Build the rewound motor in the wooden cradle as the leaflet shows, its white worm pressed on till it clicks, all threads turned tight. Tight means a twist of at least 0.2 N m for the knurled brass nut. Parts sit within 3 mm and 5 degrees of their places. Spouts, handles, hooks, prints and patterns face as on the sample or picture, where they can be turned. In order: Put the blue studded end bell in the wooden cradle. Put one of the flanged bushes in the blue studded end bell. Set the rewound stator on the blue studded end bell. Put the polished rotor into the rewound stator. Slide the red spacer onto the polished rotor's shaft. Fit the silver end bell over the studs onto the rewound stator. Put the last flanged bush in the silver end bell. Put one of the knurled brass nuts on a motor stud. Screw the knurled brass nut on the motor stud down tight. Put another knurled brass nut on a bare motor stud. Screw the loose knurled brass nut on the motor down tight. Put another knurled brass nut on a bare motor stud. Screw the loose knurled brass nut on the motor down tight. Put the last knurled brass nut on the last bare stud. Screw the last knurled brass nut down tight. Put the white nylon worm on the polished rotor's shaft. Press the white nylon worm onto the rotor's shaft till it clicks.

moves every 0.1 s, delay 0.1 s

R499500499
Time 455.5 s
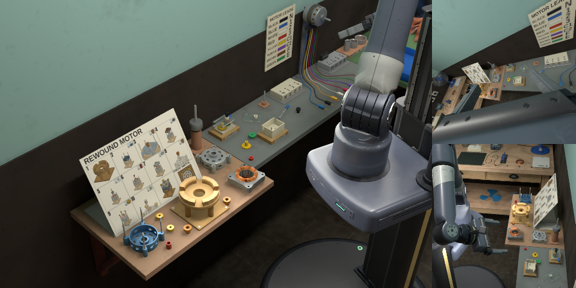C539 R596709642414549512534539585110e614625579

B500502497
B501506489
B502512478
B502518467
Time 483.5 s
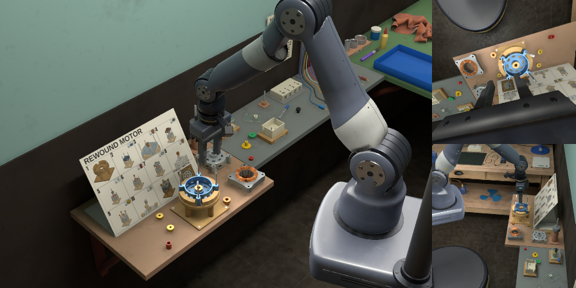C539 R503756561497600502432499426053e551633527

R539505530501499500540
R536515529501499501540
R533525526501499501539
R527535521502498501500
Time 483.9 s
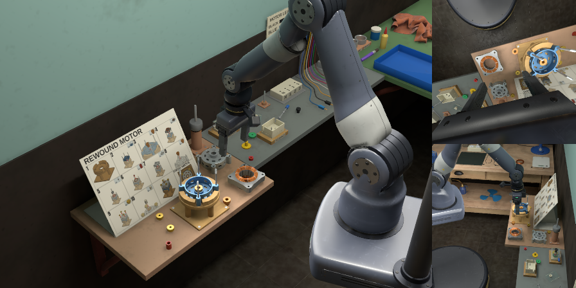C539 R519762573495600503434499425089e556634536

R520541516502498501500
R513544510
R508543506501499501500
R504534503
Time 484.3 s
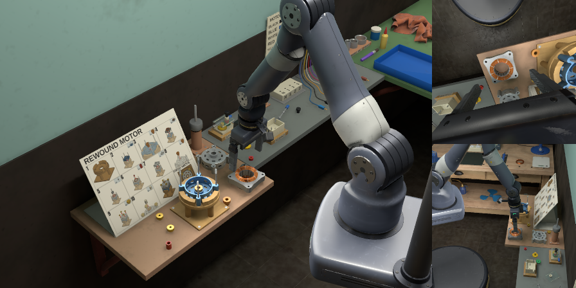C539 R525781578494600504435499424110e551645548

R502523501501499500500
R500512500
R500504499
hold
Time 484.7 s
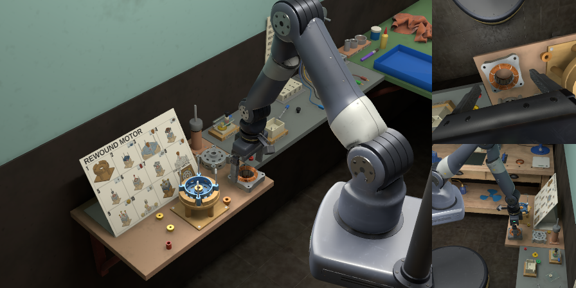C539 R525787578494600505436500423110e548650552

hold
hold
R500505500
R500511499
R501514499
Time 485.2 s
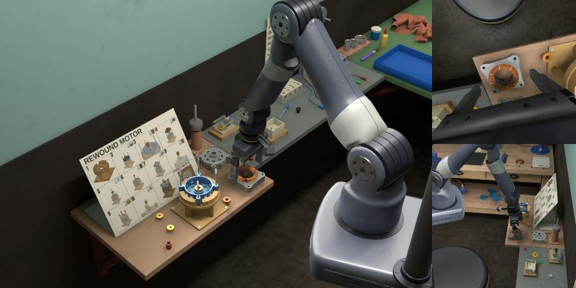C539 R525790578494600505436500423110e547652553

R501515500
R501514500
R500510500
hold
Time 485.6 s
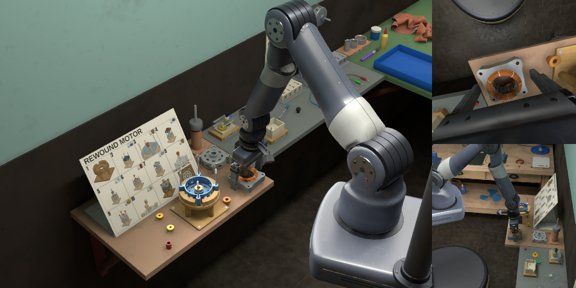C539 R525795578494600505436500423110e545656556

hold
R501499499500500500462
hold
hold
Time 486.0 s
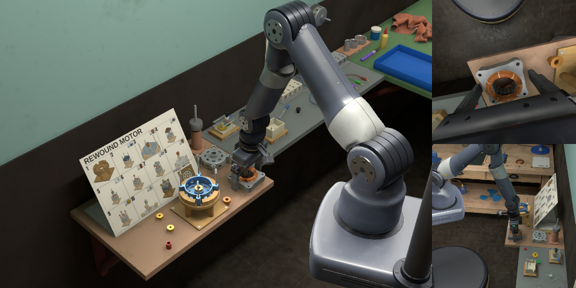C539 R525796578494600505436500423095e545656556

hold
hold
R500500500
hold
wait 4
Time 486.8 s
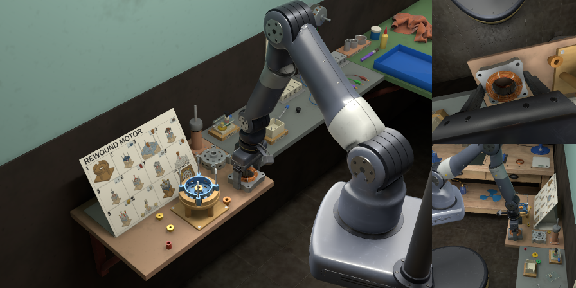C539 R525796578494600505436500423084e545656556

hold
R500492500
R500481499
R498463499501501501500
R497447496
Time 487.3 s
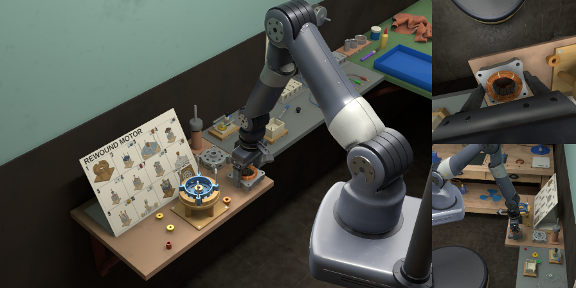C539 R525793578494600505436500423084e546654554

R492442493500501500500
R487444489500502500500
R480449484
R474454480500501501500
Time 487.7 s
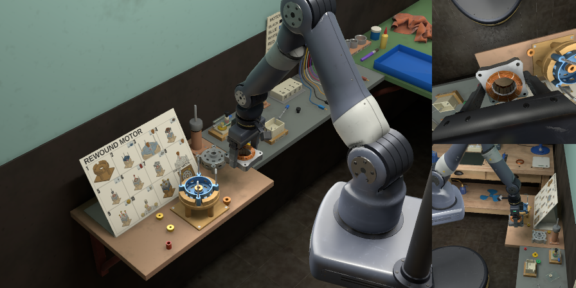C539 R521768574494600505434500425084e555636537

R468461475500502500500
R463468471500502500500
R460475468
R459482468500501501500
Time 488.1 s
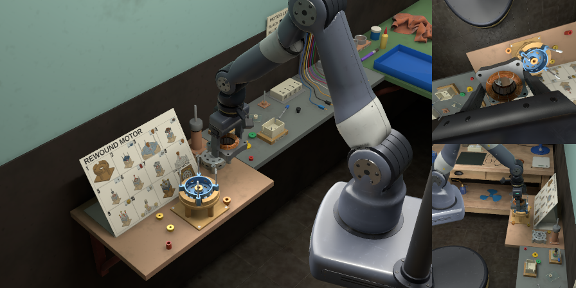C539 R506753563494600506432500426084e554631525

R464496471500502501500
R471510476
R483519486500501500500
R493520495
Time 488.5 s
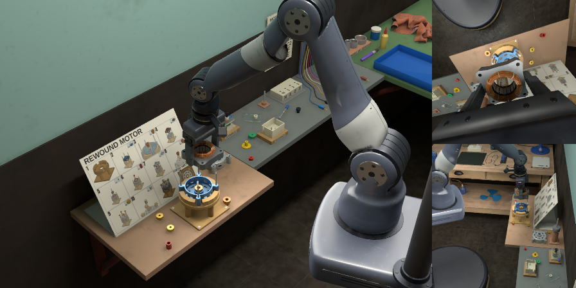C539 R493753552494600506431501428084e547633522

R499512500500501501500
hold
R502497500
hold
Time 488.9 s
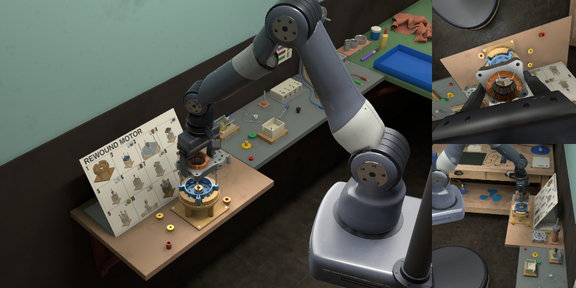C539 R491760551494600506430500429084e543636523

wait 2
R501497500
hold
R501499500
R501500500
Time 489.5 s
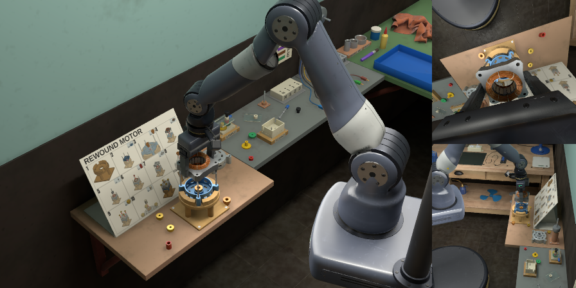C539 R491760551494600506430500429084e543637523

R501501500
R501501500
R501501500
R501500500
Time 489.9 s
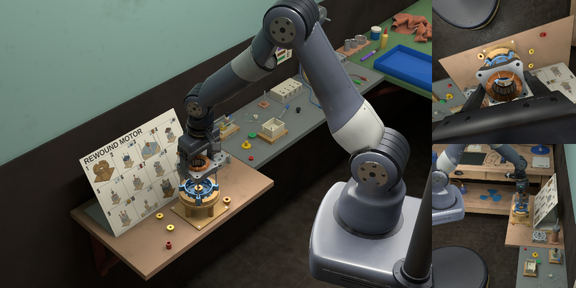C539 R491762551494600506430500429084e541638524

R501499500
hold
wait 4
R502496500
hold
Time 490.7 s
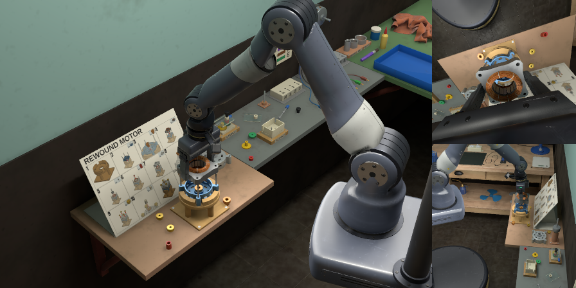C539 R491763551494600506430500429084e541638524

hold
hold
R501501499
R501507499
R501512500
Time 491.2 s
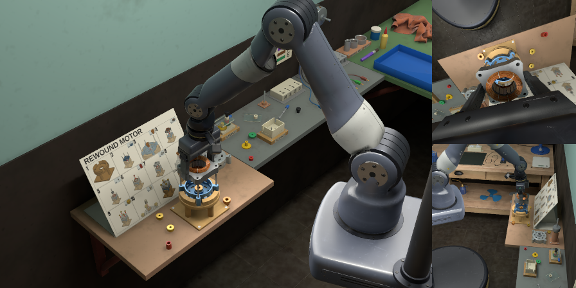C539 R491764551494600506430500429084e540639525

R501514500
R501515500
R501514500
R501510500
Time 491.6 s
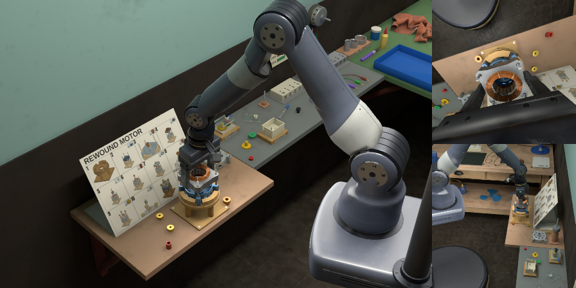C539 R491772551494600506430500429084e536644527

R501505500
R501501500
R501502500500500500516
hold
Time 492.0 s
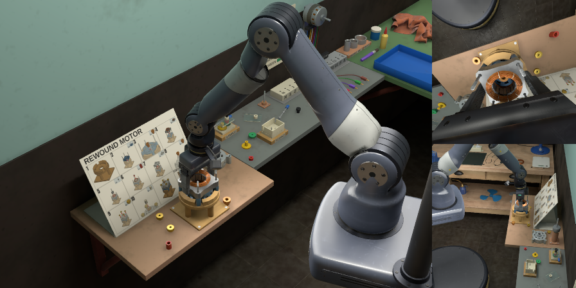C539 R491776551494600506430500429084e534645527

hold
hold
hold
hold
R501491500
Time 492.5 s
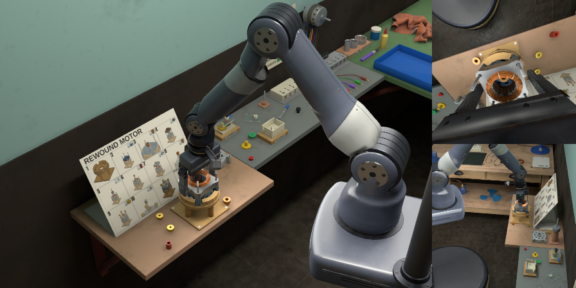C539 R491776551494600506430500429100e534645528

R501481500
R501468502500500501500
R501459506501500501500
R500460520502500502500
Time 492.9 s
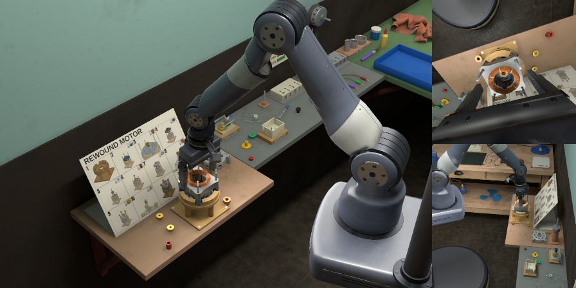C539 R491766552493600506430500429100e541638525

R498467534502500502460
R498478545502499502460
R498486550503499502460
R498492552503500502460
